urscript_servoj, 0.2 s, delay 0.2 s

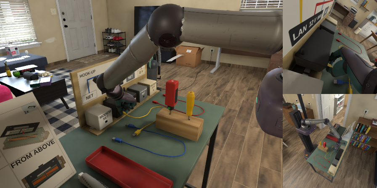R joints -27 86 -35 53 -2 54 121, 677 -1 802, 15 -3 -99, -12 -99 1, 8, tips 14 36 124, 24 58 126, 7 59 125, -11 43 56, -22 42 51. Torso joints 778. Base. Camera 160 583 1261, 52 -74 -43, -82 -57 -2
servoj([-0.4761, 1.5005, -0.6168, 0.9330, -0.0325, 0.9377, 2.1195])
rq_move(235)
set_thumb([0.014, 0.036, 0.124])
set_index([0.024, 0.058, 0.126])
set_middle([0.007, 0.059, 0.125])
set_ring([-0.011, 0.043, 0.056])
set_little([-0.022, 0.042, 0.051])
set_torso([0.778])
set_base([0.000, 0.000, 0.0000])

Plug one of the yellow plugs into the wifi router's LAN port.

servoj([-0.4569, 1.5262, -0.6165, 0.8564, -0.0239, 0.9863, 2.1351])
rq_move(255)
set_thumb([0.019, 0.067, 0.110])
set_index([0.021, 0.041, 0.119])
set_middle([0.005, 0.044, 0.117])
set_little([-0.022, 0.041, 0.051])
set_base([0.000, 0.000, -0.0002])
